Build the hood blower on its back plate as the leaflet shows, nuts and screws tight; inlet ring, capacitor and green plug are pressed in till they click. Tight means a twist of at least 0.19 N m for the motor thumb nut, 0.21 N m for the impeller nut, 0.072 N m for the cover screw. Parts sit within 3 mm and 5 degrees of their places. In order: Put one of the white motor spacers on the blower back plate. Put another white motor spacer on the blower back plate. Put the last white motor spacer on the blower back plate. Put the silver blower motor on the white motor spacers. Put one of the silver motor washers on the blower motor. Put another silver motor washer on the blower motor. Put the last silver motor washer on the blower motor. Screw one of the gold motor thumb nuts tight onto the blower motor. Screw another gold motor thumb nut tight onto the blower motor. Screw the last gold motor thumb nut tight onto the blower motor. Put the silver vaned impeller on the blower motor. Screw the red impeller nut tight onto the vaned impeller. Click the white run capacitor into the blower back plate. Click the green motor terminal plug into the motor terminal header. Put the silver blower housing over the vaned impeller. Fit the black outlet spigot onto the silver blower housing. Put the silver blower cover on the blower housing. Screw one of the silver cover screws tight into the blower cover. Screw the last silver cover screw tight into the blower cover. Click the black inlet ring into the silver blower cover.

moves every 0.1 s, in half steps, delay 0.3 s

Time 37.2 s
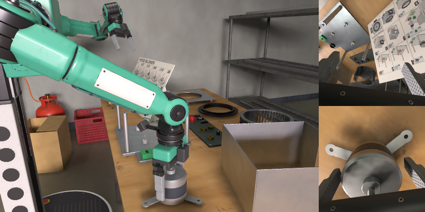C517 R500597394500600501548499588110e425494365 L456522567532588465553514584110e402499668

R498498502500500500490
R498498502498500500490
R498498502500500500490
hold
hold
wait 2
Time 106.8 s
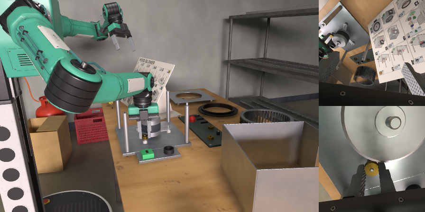C517 R480596470501600501600499499022e447524384 L456522567532588465553514584110e402499667

R500498502502612498500
R500498502502614498500
R500498502502614498500
R502498502502612498500
R502498502502612498500
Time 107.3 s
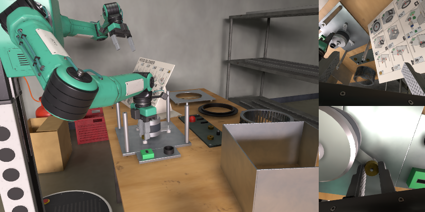C517 R479596471501600501550500413022e444528385 L456522567532588465553514584110e402499667

R502498500502612498500e490520503
R500498500502614498500
R500498500502614498500
R500498500502612498500
R500498500502612498500
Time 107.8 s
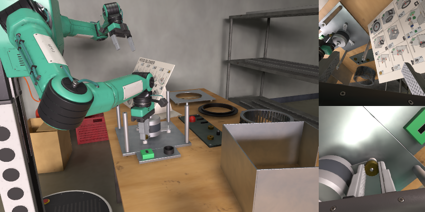C517 R479596471501600501451501413022e441534386 L456522567532588465553514584110e402499667

R500498500502614498500
R500498500502606498500
R500498500502568498500
hold
hold
